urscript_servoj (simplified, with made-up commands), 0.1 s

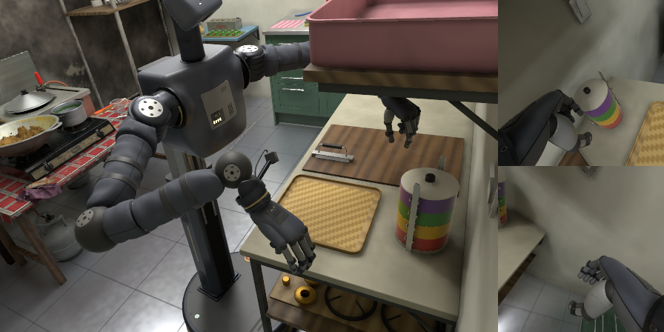R joints 54 62 -45 116 -126 81 -136, 539 -294 246, 0 0 -100, 100 0 0, 47, tips 15 16 124, 21 78 125, 4 79 125, -12 79 122, -28 81 109. L joints 81 57 -77 106 68 -58 33, 592 207 262, 7 -8 -99, -93 35 -10, 21, tips 15 -21 124, 15 -72 126, 6 -43 74, -10 -40 66, -21 -39 60. Torso joints 776. Base. Camera 857 -731 833, -56 62 -55, 79 60 -14
right: servoj([0.9452, 1.0798, -0.7882, 2.0220, -2.1910, 1.4158, -2.3749])
right: rq_move(129)
right: set_thumb([0.015, 0.016, 0.124])
right: set_index([0.021, 0.078, 0.125])
right: set_middle([0.004, 0.079, 0.125])
right: set_ring([-0.012, 0.079, 0.122])
right: set_little([-0.028, 0.081, 0.109])
left: servoj([1.4115, 0.9907, -1.3377, 1.8479, 1.1803, -1.0135, 0.5741])
left: rq_move(198)
left: set_thumb([0.015, -0.021, 0.124])
left: set_index([0.015, -0.072, 0.126])
left: set_middle([0.006, -0.043, 0.074])
left: set_ring([-0.010, -0.040, 0.066])
left: set_little([-0.021, -0.039, 0.060])
set_torso([0.776])
set_base([0.000, 0.000, 0.0000])

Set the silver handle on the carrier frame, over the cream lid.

right: servoj([0.9469, 1.0784, -0.7887, 2.0223, -2.1922, 1.4186, -2.3744])
right: rq_move(128)
right: set_little([-0.027, 0.081, 0.109])
left: servoj([1.3352, 1.1811, -1.3364, 1.9514, 1.3407, -0.8480, 0.3171])
left: rq_move(199)
set_base([0.000, 0.000, 0.0003])
